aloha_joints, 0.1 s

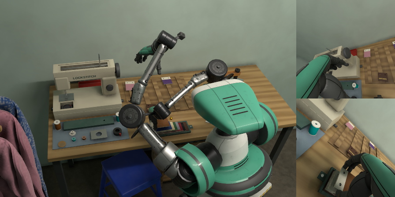R joints 129 7 -103 105 78 -98 121, 477 50 848, -2 -6 -100, 89 -45 1, 51, tips 15 14 124, 24 80 125, 7 80 125, -10 43 56, -22 42 51. L joints 128 15 -56 79 67 -115 54, 549 26 1156, 0 0 -100, -100 0 0, 96, tips 15 12 123, 21 -106 124, 4 -106 125, -13 -107 122, -28 -104 102. Torso joints 115. Base. Camera -306 778 1986, 56 -49 -67, -63 -78 4
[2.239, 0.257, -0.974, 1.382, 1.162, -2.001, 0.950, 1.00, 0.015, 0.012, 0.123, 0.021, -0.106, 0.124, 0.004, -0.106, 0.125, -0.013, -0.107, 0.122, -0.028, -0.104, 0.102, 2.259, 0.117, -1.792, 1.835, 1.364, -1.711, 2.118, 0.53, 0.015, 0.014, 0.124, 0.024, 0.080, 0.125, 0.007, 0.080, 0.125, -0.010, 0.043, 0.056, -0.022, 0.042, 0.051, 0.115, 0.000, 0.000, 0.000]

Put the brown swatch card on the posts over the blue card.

[2.239, 0.257, -0.974, 1.382, 1.162, -2.001, 0.950, 1.00, 0.015, 0.012, 0.123, 0.021, -0.106, 0.124, 0.004, -0.106, 0.125, -0.013, -0.107, 0.122, -0.028, -0.104, 0.102, 2.255, 0.115, -1.795, 1.837, 1.360, -1.709, 2.123, 0.38, 0.016, 0.032, 0.121, 0.023, 0.071, 0.124, 0.006, 0.070, 0.123, -0.010, 0.043, 0.056, -0.022, 0.042, 0.051, 0.115, 0.000, 0.000, 0.000]
